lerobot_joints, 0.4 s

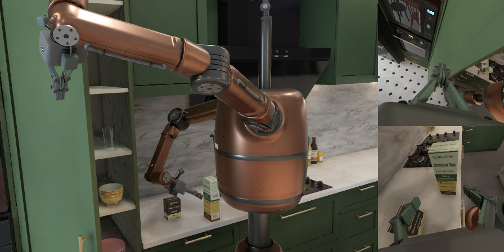R joints 71 39 -117 80 -85 93 4, 312 -343 172, -55 -60 -58, -76 64 5, 124. L joints 111 82 -111 35 -23 95 -69, 617 520 802, 41 -58 -70, -77 -64 8, 0. Torso joints 724. Camera 236 1355 841, 5 -99 -16, -100 -4 -3
{"right_j1.pos": 70.6, "right_j2.pos": 39.3, "right_j3.pos": -116.9, "right_j4.pos": 80.0, "right_j5.pos": -84.6, "right_j6.pos": 92.7, "right_j7.pos": 4.0, "right_grip.pos": 90, "left_j1.pos": 110.6, "left_j2.pos": 82.1, "left_j3.pos": -110.7, "left_j4.pos": 35.0, "left_j5.pos": -23.0, "left_j6.pos": 95.3, "left_j7.pos": -68.5, "left_grip.pos": 0, "t1.pos": 724.1}

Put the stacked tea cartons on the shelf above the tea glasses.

{"right_j1.pos": 64.0, "right_j2.pos": 45.6, "right_j3.pos": -114.3, "right_j4.pos": 74.8, "right_j5.pos": -79.1, "right_j6.pos": 90.5, "right_j7.pos": 9.2, "right_grip.pos": 90, "left_j1.pos": 110.4, "left_j2.pos": 82.1, "left_j3.pos": -110.7, "left_j4.pos": 34.9, "left_j5.pos": -22.9, "left_j6.pos": 95.3, "left_j7.pos": -68.6, "left_grip.pos": 0, "t1.pos": 725.0}
